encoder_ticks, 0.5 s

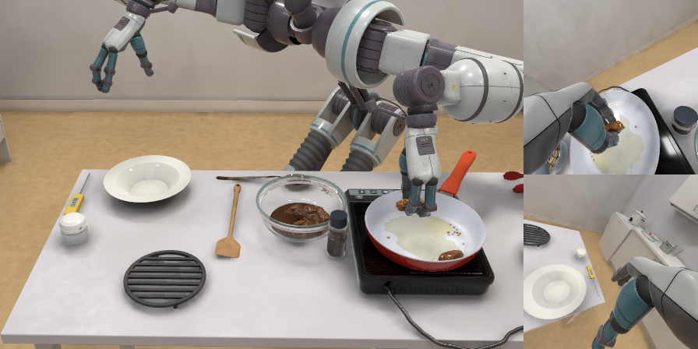R joints 136 66 -78 136 -106 89 -112, 600 -218 261, 0 0 -100, 100 0 0, 119, tips 21 -14 152, 30 130 154, 6 130 155. L joints -41 65 90 140 65 -96 76, 404 569 154, -7 -9 -99, -56 -82 12, 18, tips 21 -38 153, 30 -75 154, 6 -77 154. Torso joints 288. Camera 1394 1134 930, -58 -61 -54, -72 69 0
3596,2804,1160,3591,838,3056,776,119,21,-14,152,30,130,154,6,130,155,1578,2787,3070,3642,2789,956,2917,18,21,-38,153,30,-75,154,6,-77,154,288

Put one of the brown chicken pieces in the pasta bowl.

3595,2804,1160,3590,837,3055,775,119,21,-14,152,30,130,154,6,130,155,1585,2821,3074,3643,2796,947,2924,3,22,-46,151,29,-70,153,6,-75,153,288
